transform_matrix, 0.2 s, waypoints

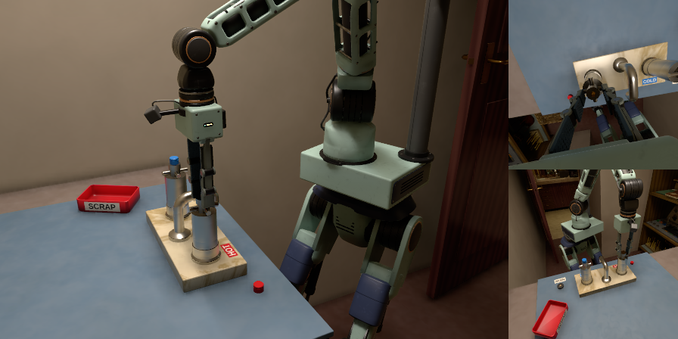R 490 -39 196, -1 0 -100, -28 -96 0, 40. Base. Camera 992 601 581, -66 -65 -39, -70 71 0
matrix: 0.960 -0.281 -0.006 0.490 -0.281 -0.960 0.000 -0.039 -0.006 0.001 -1.000 0.196; gripper: 0.040
base: 0.000 0.000 0.000

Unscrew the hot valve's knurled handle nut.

matrix: 0.959 -0.282 -0.009 0.490 -0.282 -0.959 -0.005 -0.039 -0.007 0.008 -1.000 0.197; gripper: 0.000
